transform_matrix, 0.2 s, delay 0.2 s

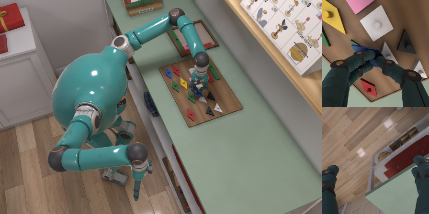R 407 -452 247, 0 0 -100, 0 100 0, 126, tips 0 -75 146, 12 74 147, -12 74 147. L 520 185 71, 0 -1 -100, 100 2 0, 2, tips 0 9 146, 12 -8 147, -12 -11 146. Base. Camera 620 -884 1443, -16 54 -82, 96 26 -1
right matrix: -1.000 0.000 0.000 0.407 0.000 1.000 0.001 -0.452 0.000 0.001 -1.000 0.247; gripper: 0.126; thumb: 0.000 -0.075 0.146; index: 0.012 0.074 0.147; middle: -0.012 0.074 0.147
left matrix: -0.018 1.000 0.002 0.520 1.000 0.018 -0.006 0.185 -0.006 0.002 -1.000 0.071; gripper: 0.002; thumb: 0.000 0.009 0.146; index: 0.012 -0.008 0.147; middle: -0.012 -0.011 0.146
base: 0.000 0.000 0.000

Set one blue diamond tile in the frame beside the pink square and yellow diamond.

right matrix: -1.000 0.000 0.000 0.407 0.000 1.000 0.000 -0.452 0.000 0.000 -1.000 0.247
left matrix: -0.314 0.949 -0.001 0.488 0.949 0.314 -0.001 0.272 -0.001 -0.001 -1.000 0.072; gripper: 0.000; thumb: 0.000 0.008 0.145; index: 0.012 -0.008 0.146; middle: -0.012 -0.010 0.147
